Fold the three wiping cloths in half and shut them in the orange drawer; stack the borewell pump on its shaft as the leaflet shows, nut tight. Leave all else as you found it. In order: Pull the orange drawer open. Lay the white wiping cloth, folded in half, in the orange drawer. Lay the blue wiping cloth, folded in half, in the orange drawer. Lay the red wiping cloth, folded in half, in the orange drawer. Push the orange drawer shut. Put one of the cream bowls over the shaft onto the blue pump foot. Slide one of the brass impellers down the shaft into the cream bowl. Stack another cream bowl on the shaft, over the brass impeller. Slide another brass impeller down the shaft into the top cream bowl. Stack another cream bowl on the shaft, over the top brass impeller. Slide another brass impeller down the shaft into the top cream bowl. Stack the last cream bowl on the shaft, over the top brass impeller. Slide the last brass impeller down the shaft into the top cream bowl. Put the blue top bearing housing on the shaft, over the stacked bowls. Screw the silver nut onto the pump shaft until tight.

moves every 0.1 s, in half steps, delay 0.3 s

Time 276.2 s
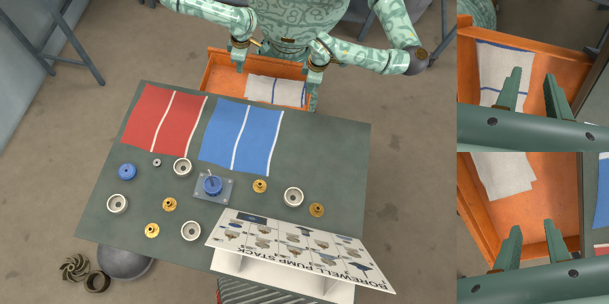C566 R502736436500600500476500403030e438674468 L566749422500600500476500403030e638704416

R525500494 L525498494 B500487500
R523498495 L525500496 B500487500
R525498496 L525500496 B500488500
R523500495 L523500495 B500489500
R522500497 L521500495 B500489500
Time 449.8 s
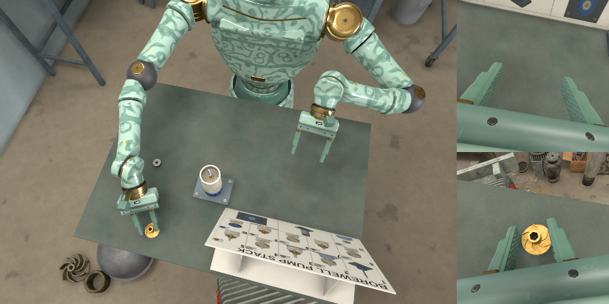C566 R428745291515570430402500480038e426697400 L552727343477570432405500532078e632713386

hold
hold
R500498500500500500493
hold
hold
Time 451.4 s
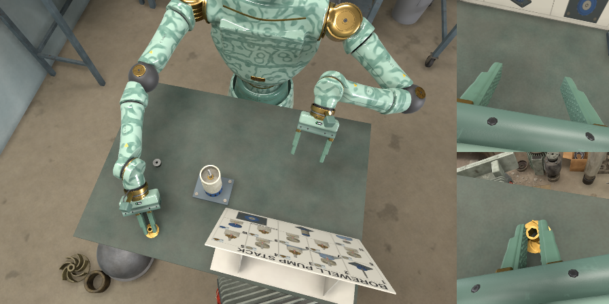C566 R428748291515570430402500480016e427698400 L552727343477570432405500532078e632713386

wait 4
R499492502
R501486503
R501472503
R501462504
R503452510
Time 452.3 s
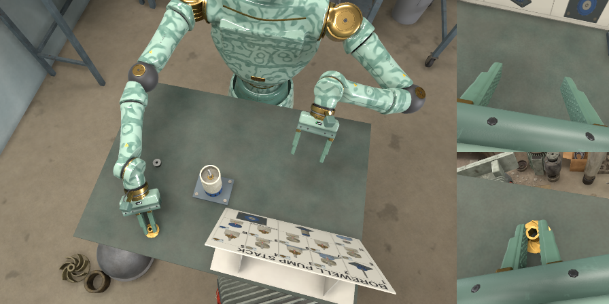C566 R428748291515570430402500480016e427698401 L552727343477570432405500532078e632713386

R510446514
R516440521
R524438528
R533436533
R537432539500500500500e472442526
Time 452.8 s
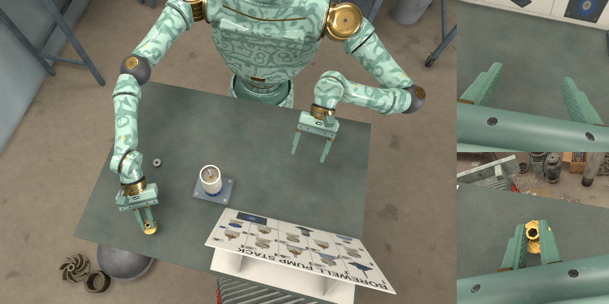C566 R429737292515570430402500480016e421692403 L552727343477570432405499532078e632713386

R540432542e477442524
R543432541
R545434539502500501500
R547438540
R554446540
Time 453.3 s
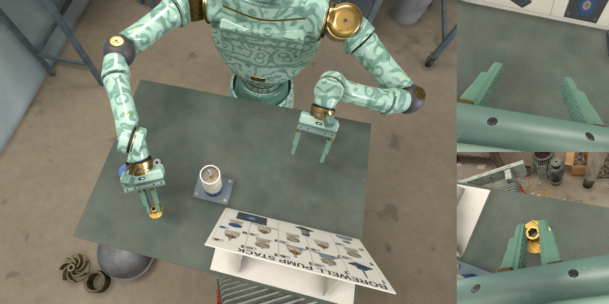C566 R438720301514569429402500480016e413678410 L552727343477570432405499532078e632713386

R560458540
R567468538
R573476539499500502500
R574482537
R570486535
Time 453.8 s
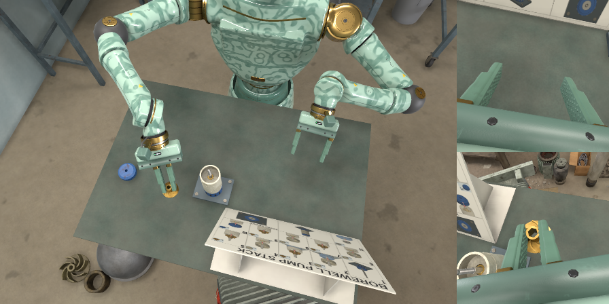C566 R452705312514570430402500480016e411667414 L552727343477570432405500532078e632713386

R560492529
R551496524
R535502516
R521504512
R510504508
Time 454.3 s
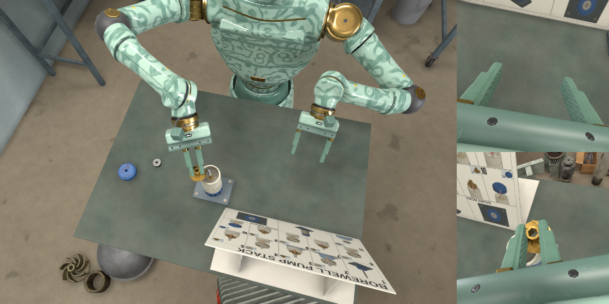C566 R471700321514569429402500480016e416660413 L552727343477570432405500532078e632713386

R507502505
R504502501
R502504501
R499506502
R499508502
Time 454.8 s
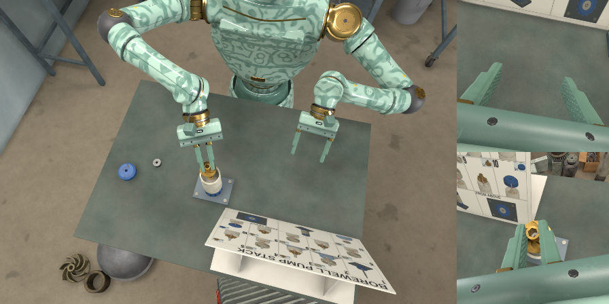C566 R477701323514569429402500480016e418659412 L552727343477570432405500532078e632713386

R499510502
R499514502
R500514500
R500514500
R501514503
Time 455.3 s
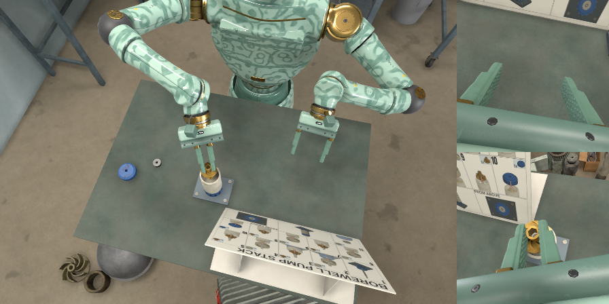C566 R477703323514570430402500480016e418660412 L552727343477570432405499532078e632713386

R499514502
R499512502
R500510500
R500506500
R499504502
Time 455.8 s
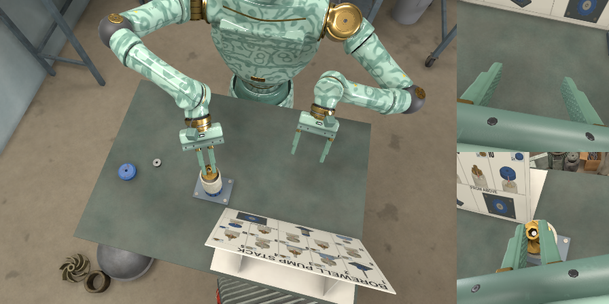C566 R477708323514570430402500480016e417663411 L552727343477570432405499532078e632713386

hold
hold
R502498501
hold
hold
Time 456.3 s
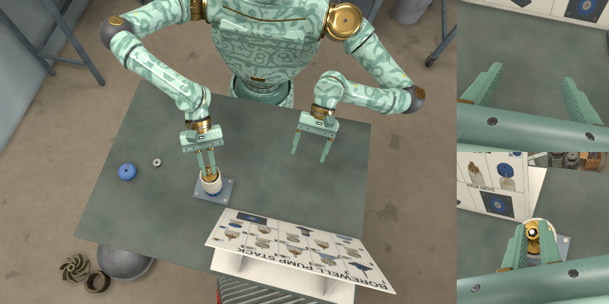C566 R477710323514570430402500480016e417664411 L552727343477570432405500532078e632713386

hold
R499500502
R499502502
R501502503e503498499
R502504501e503498499
R502504501e500500500
R499504502
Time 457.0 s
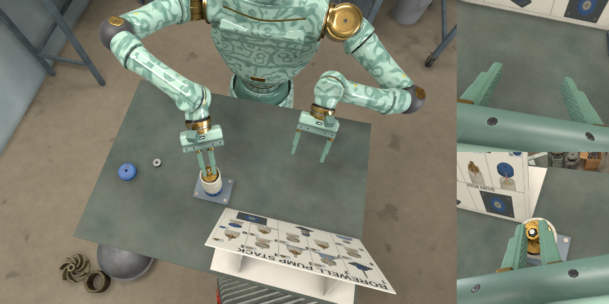C566 R477710323514570430402500480016e417664411 L552727343477570432405499532078e632713386

R499504502
R499504502
R499504502
R499504502
R502504501
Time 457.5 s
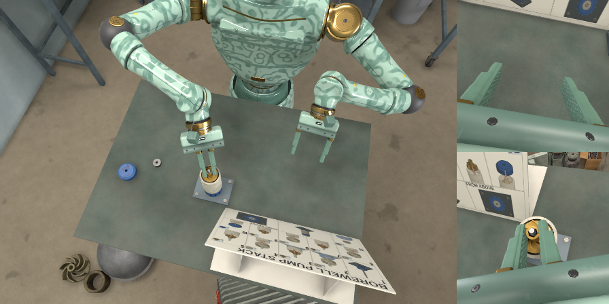C566 R477712323514570430402500480016e417664410 L552727343477570432405500532078e632713386

hold
hold
hold
R500502500
R500504500
R500506500
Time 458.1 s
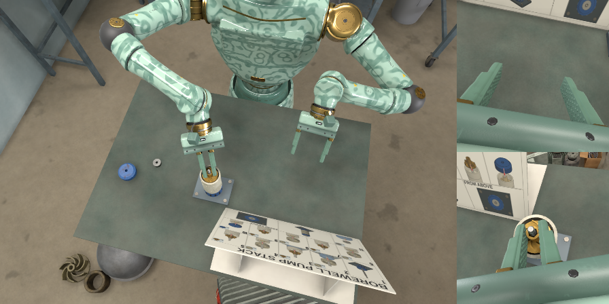C566 R477713323514570430402500480016e417665410 L552727343477570432405500532078e632713386

R501506503
R501506503
R500508500
R500508500
R502506501
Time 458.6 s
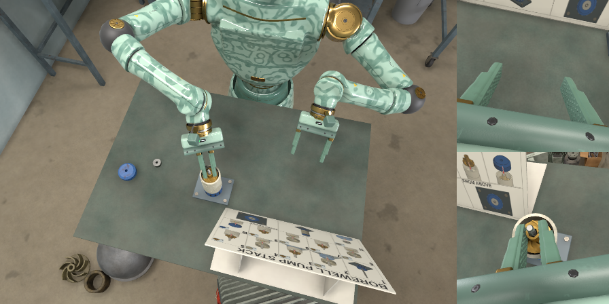C566 R477714323514570430402500480016e417665410 L552727343477570432405500532078e632713386

R502504501
R502504501
R502504501
R500506500
hold
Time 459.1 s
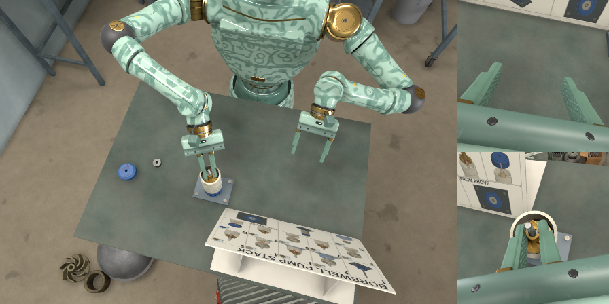C566 R477716323514570430402500480016e417667410 L552727343477570432405500532078e632713386

R500508500
hold
hold
R502506501
R502504501
R502502501
R500500500500500500510
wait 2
R499498502502500501497
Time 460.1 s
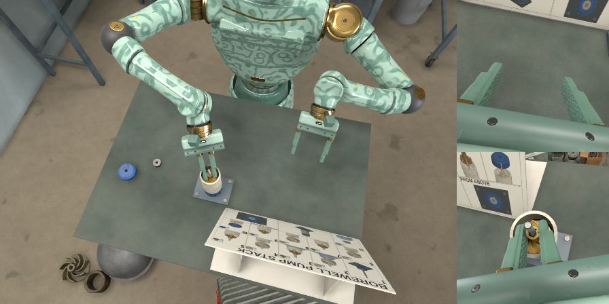C566 R477716323514569429402500480018e417667410 L552727343477570432405500532078e632713386

hold
hold
hold
R501496503
R501492503
R501488503
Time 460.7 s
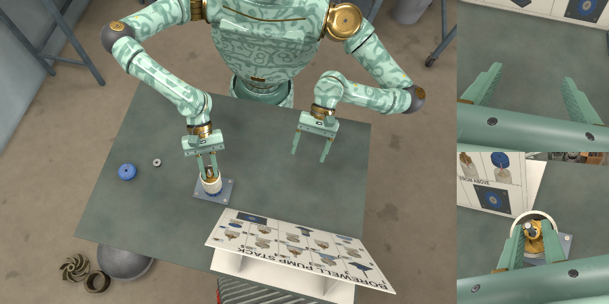C566 R477717323514570430402500480023e417667410 L552727343477570432405500532078e632713386

R498484506
R496480511
R496476518500500500504
R494476528
R492480535500500500508
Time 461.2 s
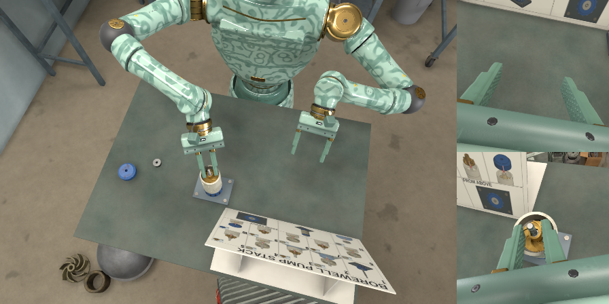C566 R477714324514570430402500480023e417665410 L552727343477570432405499532078e632713386

R483484536e479482531
R474488538500500500508e473488533
R459498532500502500500e463502538
R445508525500502500510e460510541
R433514517500504500500
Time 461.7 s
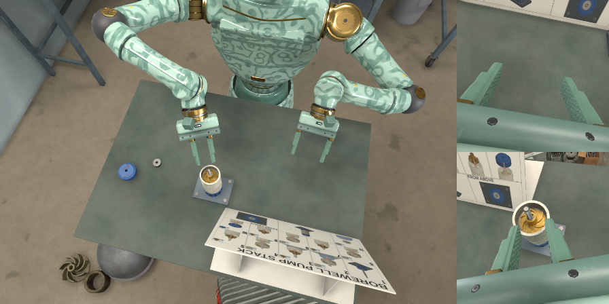C566 R474708332514569429402500480040e412661416 L552727343477570432405499532078e632713386

R425520514500504500508
R419524512500504500500
R420526510500504500506
R421528508502504501500
R423530507502504501503e475518540
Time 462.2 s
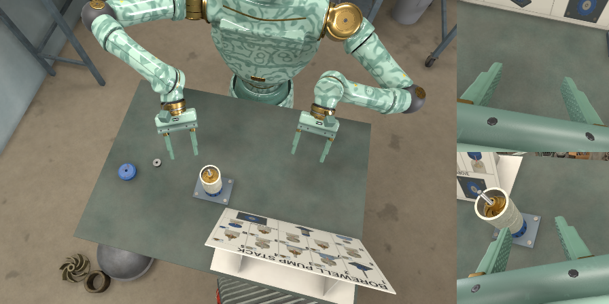C566 R456712338512569429401500483058e401665428 L552727343477570432405499532078e632713386

R421532506500504500500
R421532506498504499503
R422534504500504500500
R422534504500504500504
R424536505500504500500
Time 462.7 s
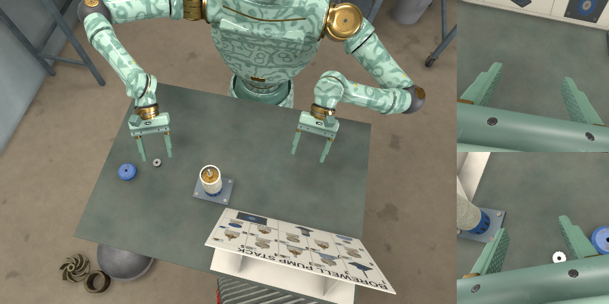C566 R434721340510569429401500487070e393672440 L552727343477570432405499532078e632713386

R424534505500504500503
R427534502
R436534501500502500500e496510511
R450534497
R465532492500504500500
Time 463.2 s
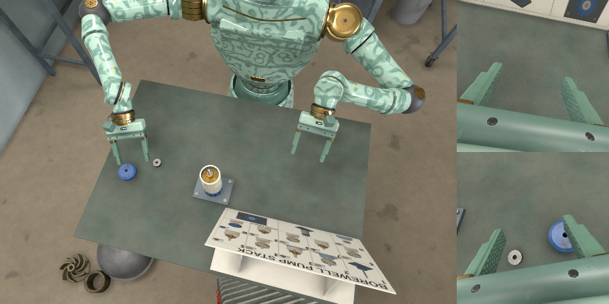C566 R413731342507570429401500490077e389679448 L552727343477570432405499532078e632713386

R481530489
R493526489
R501518492
R500510494
hold
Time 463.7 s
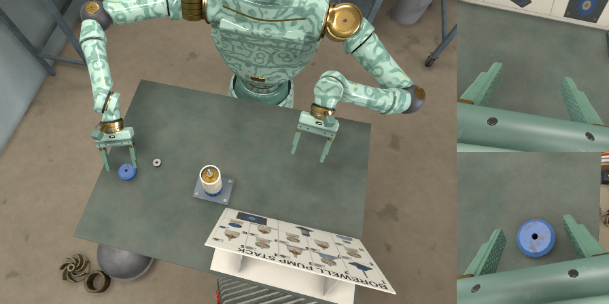C566 R402740340506570429400500492077e389682448 L552727343477570432405500532078e632713386

hold
hold
R501502503
R501508503
R501514503
R503516503
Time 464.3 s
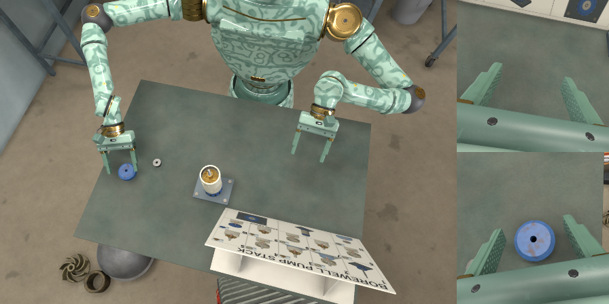C566 R402742339506570429400500492077e389683446 L552727343477570432405500532078e632713386

R503518503
R503518503
R501514503
R501510503
hold
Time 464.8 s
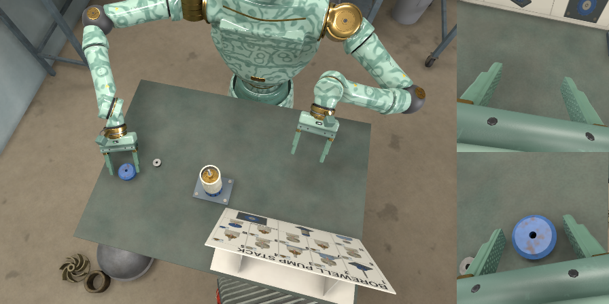C566 R403747339506570429400500492077e389685446 L552727343477570432405500532078e632713386

hold
hold
hold
R500498500500500500488
hold
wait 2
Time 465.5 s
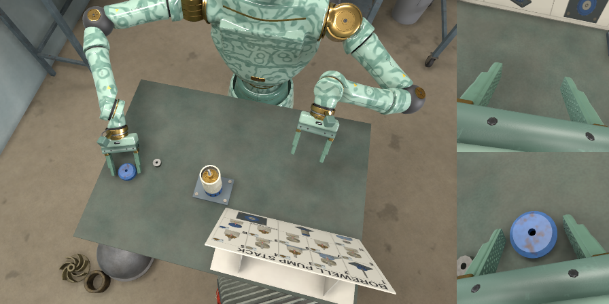C566 R403749340506570429400500492077e389686446 L552727343477570432405500532078e632713386

R501500503498500499481
hold
R499500502
hold
hold
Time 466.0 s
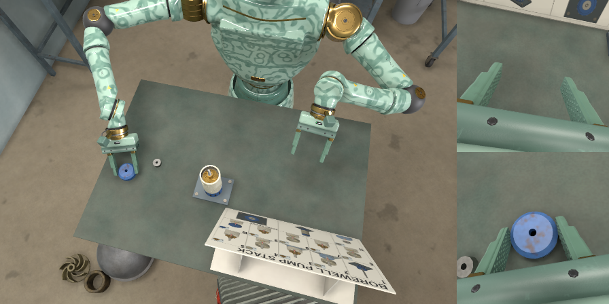C566 R403749340506569428400500492059e389686446 L552727343477570432405499532078e632713386

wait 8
R499494502
R499486502502500501500
R502472501
R504460499
R506452502e499478508
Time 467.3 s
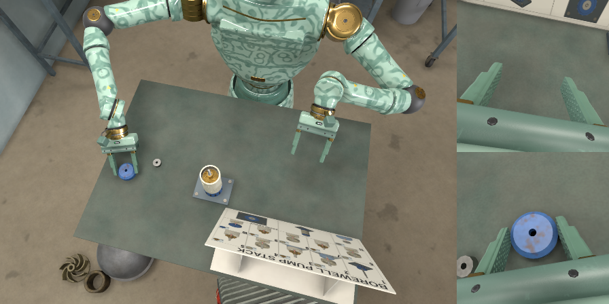C566 R403748340506570429400500492059e389686446 L552727343477570432405500532078e632713386

R511446500
R525446496498498499500
R539446492498496499500
R552446491500496500500
R563446490499494502500
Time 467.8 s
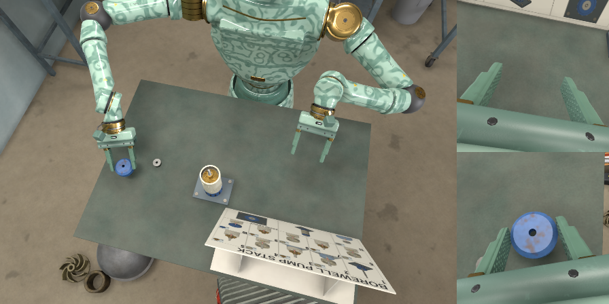C566 R405737339506570429400500492059e389682447 L552727343477570432405500532078e632713386

R567448490499494502500
R568448488500494500500e514472471
R568448488500494500500e517468470
R568448488500494500500e520468469
R570448489498494499500e521468469
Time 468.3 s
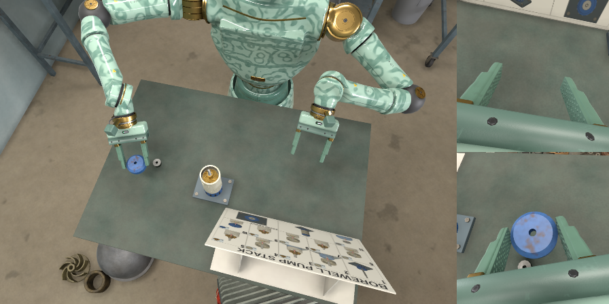C566 R421723336509570429401500487059e391676443 L552727343477570432405500532078e632713386

R570448489498494499500
R570452489
R570458489500496500500
R572462487
R575470486
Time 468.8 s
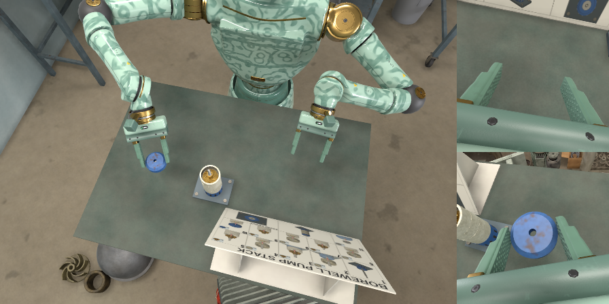C566 R440710332513570429402500482059e397667434 L552727343477570432405500532078e632713386

R580476484498498499500
R580482484e547474457
R573488485
R563490488
R552494491
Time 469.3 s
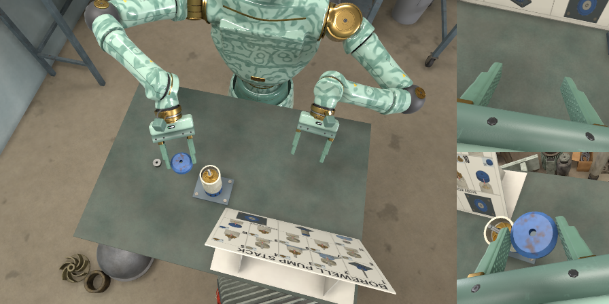C566 R461702327515569430402500480059e406661423 L552727343477570432405500532078e632713386

R538498494
R525500496
R517502500
R510500501
R506500502
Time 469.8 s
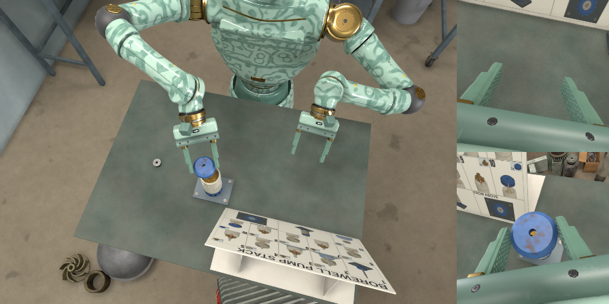C566 R475701323515569429402500479059e417657414 L552727343477570432405500532078e632713386

hold
R501500503
R499502502
R499506502
R499508502
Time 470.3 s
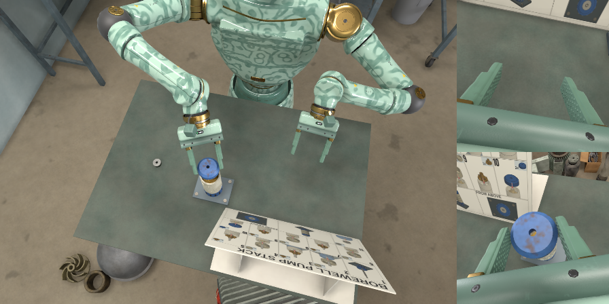C566 R477702323515569429402500479059e418658413 L552727343477570432405500532078e632713386

R501508503
R501508503
R501508503
R499508502
R499508502
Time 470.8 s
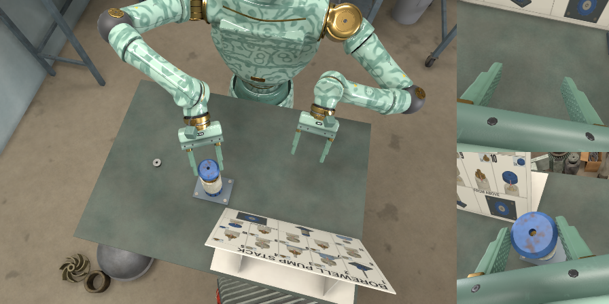C566 R477705323515569429402500479059e418659412 L552727343477570432405500532078e632713386

R499508502
R499510502
R499508502
R501504503
R501502503
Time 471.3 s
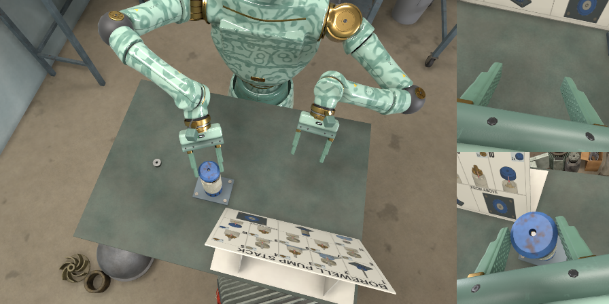C566 R477708323515569429402500479059e418660412 L552727343477570432405500532078e632713386

hold
hold
R499498502
hold
hold
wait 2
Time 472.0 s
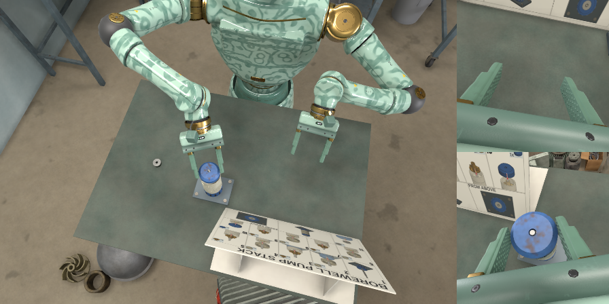C566 R477710323515569429402500479059e418661411 L552727343477570432405499532078e632713386

R501498503
R501500503
R501502503
hold
R499502502
R499502502
R501502503
R501500503
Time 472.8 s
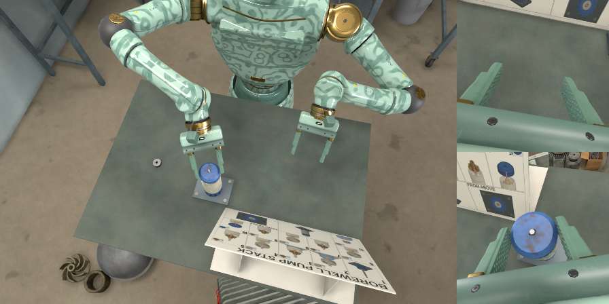C566 R477711323515569429402500479059e418662411 L552727343477570432405499532078e632713386

R501502503
R499502502
R499502502
R501500503
R501502503
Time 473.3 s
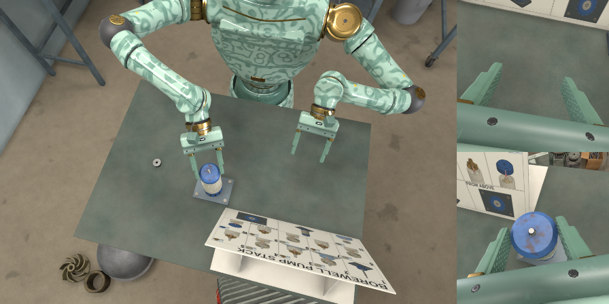C566 R477712323515569429402500479059e417663411 L552727343477570432405499532078e632713386

R501504503
R499506502
R499508502
hold
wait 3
R501504503
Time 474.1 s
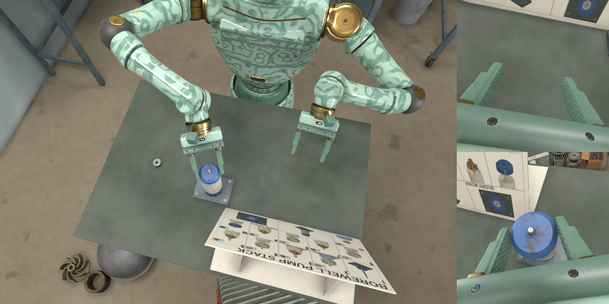C566 R477713323515569429402500479059e417663411 L552727343477570432405499532078e632713386

R501502503
R501500503
R501498503
R499500502502500501519
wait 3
R501498503
R500494506
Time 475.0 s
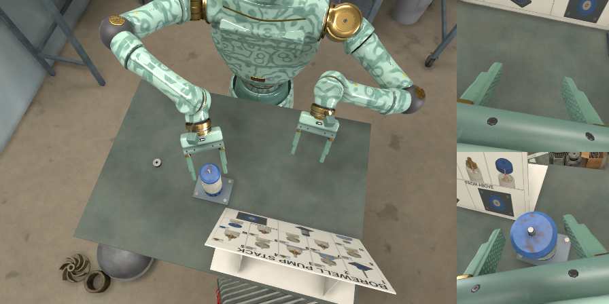C566 R477713323515569430402500479078e417663411 L552727343477570432405499532078e632713386

R498490512
R495486520
R493482527e488478521
R490478535501498503500e485478524
R487476538503496503497e482484526
R478484537506494502500
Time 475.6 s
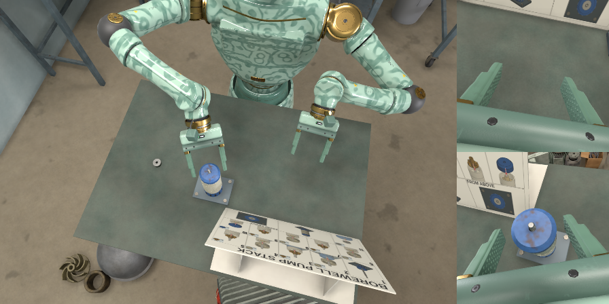C566 R477711326515569430402500480078e416662412 L552727343477570432405499532078e632713386

R468496536511488504495
R460504535515482505500
R455512533519480507495
R450516529521478507500
R448518528520476509496
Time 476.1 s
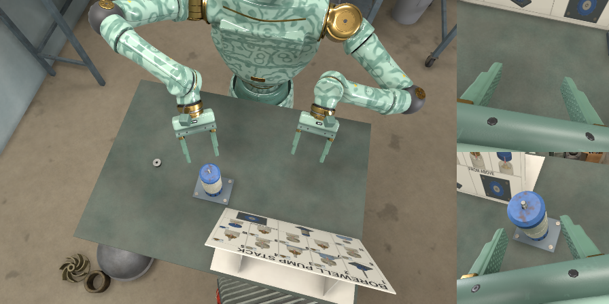C566 R472707335517573434403499474070e410658420 L552727343477570432405499532078e632714386

R448520528520474509500
R451520525519474511497
R457522519518474510500
R461522514515474512500
R465524509512472513500
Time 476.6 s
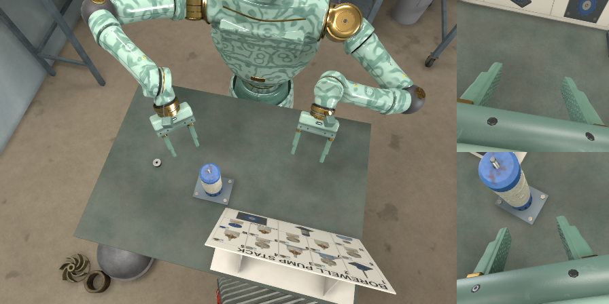C566 R458711343524585452411499454061e403661428 L552727343477570432405499532078e632714386

R468524506512472513497
R471524505510472514500
R471524505510472514500
R469526504510472514500
R469526504510472514497
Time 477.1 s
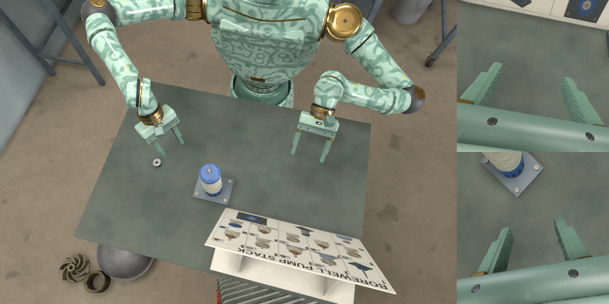C566 R447718347524593471426498432055e402663427 L552727343477570432405500532078e632714386

R469524504510472514500
R469524504510472514500
R469526504510472514500
R470526502508472513500
R473528503508472513500
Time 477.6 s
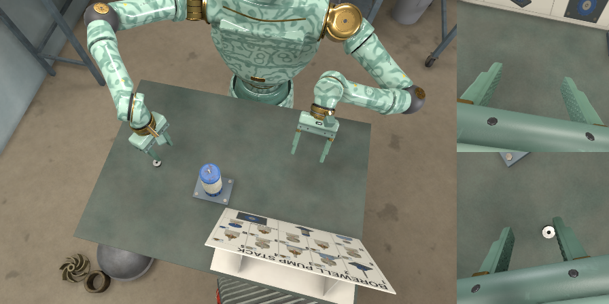C566 R439725348517597486448497415052e405664423 L552727343477570432405500532078e632714386

R478532503507472511497e514500484
R478534501503474510497
R481536500503474510500
R485534501501476509500
R489528502500480506500
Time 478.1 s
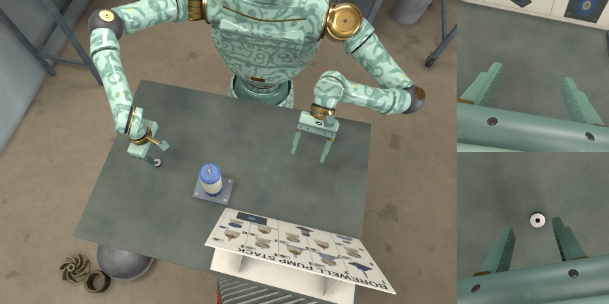C566 R431734349508600497473500404049e408664418 L552727343477570432405500532078e632713386

R493518502501486504500
R496510501501492504500
R497506501
hold
hold
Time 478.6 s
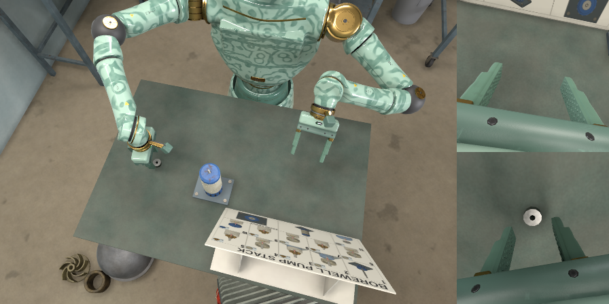C566 R427742349501600500493500400049e410667416 L552727343477570432405500532078e632713386

hold
R502500501500498500500
R502504501500494500497
R502512501500490500500
R502516501500488500497
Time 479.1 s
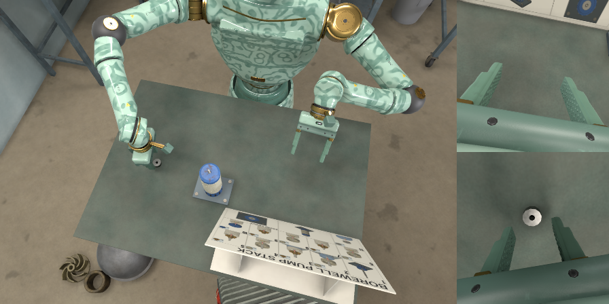C566 R427743349500600500495500400049e410667416 L552727343477570432405500532078e632713386

R504518501498486499500
R504518501498484499500
R502518501500484500500
R503518499500486500497
R502512501500490500500
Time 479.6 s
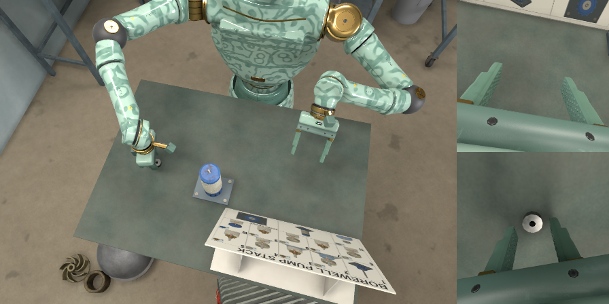C566 R427747349500600500506500400043e410669415 L552727343477570432405499532078e632713386

R502506501500494500500
hold
hold
hold
R499500502500500500497
